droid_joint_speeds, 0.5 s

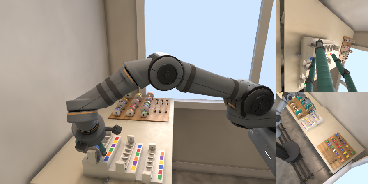R joints -14 -7 62 60 -65 79 -37, 728 35 120, 20 -59 -78, 77 -40 50, 79. Torso joints 749. Base. Camera 430 630 556, 19 -93 -32, -98 -19 -3

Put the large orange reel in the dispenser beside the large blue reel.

[-0.02, -0.01, -0.14, 0.05, 0.00, 0.09, -0.08, 0.38, 0.000, 0.000, 0.000, 0.000]
